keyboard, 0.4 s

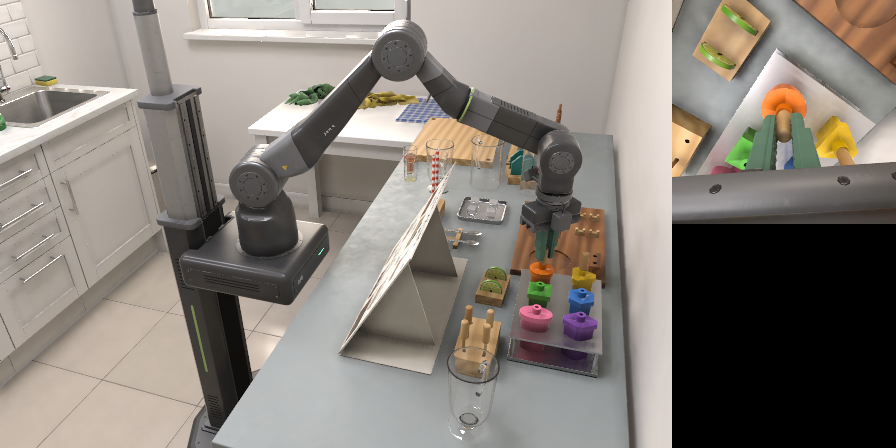R 399 697 1043, -1 100 1, 95 1 33, 12. Base. Camera 1685, -3 50 87, 100 6 0

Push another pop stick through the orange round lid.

> z15
